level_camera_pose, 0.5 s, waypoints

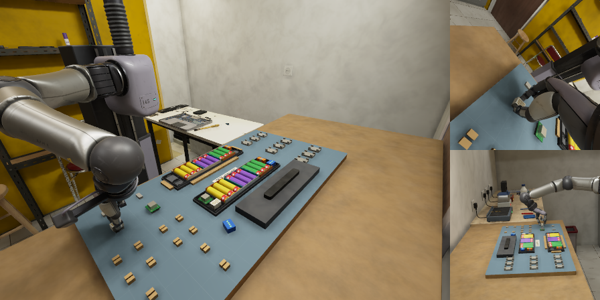R -241 313 317, 0 100 0, -74 0 67, 3, tips 13 29 104, 14 51 105, 6 37 53, -9 35 47. Base. Camera 350, -2 44 90, 100 4 0
R440578329500600500426500567003t500500500i500500500m500500500r500500500 B500500500

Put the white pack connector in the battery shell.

R443571333500600500426500567000t501510497i501490497
